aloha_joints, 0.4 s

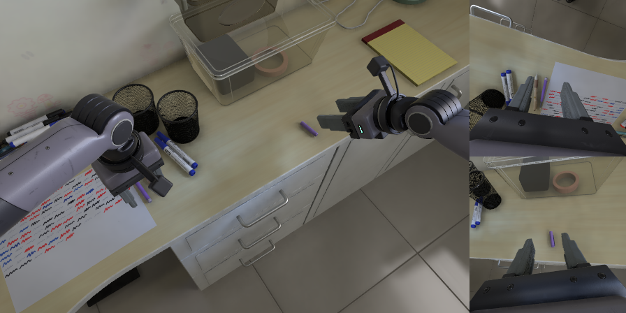R joints 101 -1 -108 54 115 -35 173, 622 109 114, 41 60 -68, 83 -57 0, 50. L joints -12 120 8 107 117 -77 70, 373 433 118, 0 -1 -100, -78 62 0, 50. Torso joints 211. Camera 158 197 687, 48 14 -86, 23 -97 -3
[-0.208, 2.089, 0.132, 1.862, 2.047, -1.342, 1.222, 0.53, 1.759, -0.016, -1.892, 0.934, 2.015, -0.617, 3.011, 0.53, 0.211]

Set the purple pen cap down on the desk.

done
